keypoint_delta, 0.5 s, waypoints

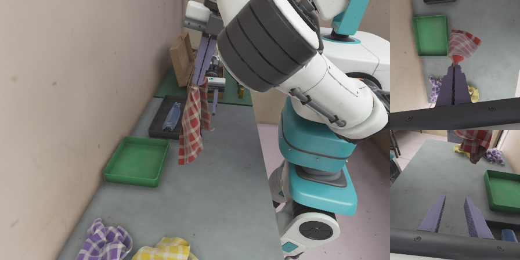R 73 478 800, -10 50 -86, -99 0 11, 41. L 17 226 544, -21 98 2, 98 21 -1, 2. Base. Camera 624, 2 58 81, 100 -4 0

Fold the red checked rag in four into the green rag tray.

R500500500 L500500500496499500505500500 B500500500
